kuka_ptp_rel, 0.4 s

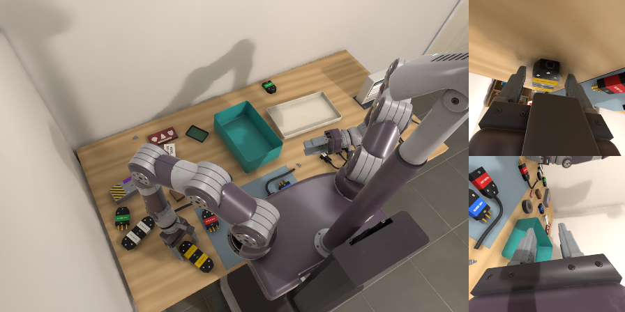R joints 53 52 20 118 -123 -69 83, 292 -202 1009, 29 92 -27, 11 24 96, 42. L joints 38 59 27 99 -15 26 2, 205 332 824, -46 -21 -87, 41 -91 0, 74. Torso joints 806. Base. Camera -182 441 2044, 45 -31 -84, -47 -88 7

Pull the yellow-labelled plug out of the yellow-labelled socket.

R: PTP_REL {A1 -0.06, A2 0.00, A3 -0.01, A4 -0.01, A5 0.06, A6 -0.01, A7 0.02}
L: PTP_REL {A1 -0.60, A2 0.34, A3 -0.02, A4 -0.45, A5 -0.54, A6 0.42, A7 0.86}
L: GRIP(34.0)
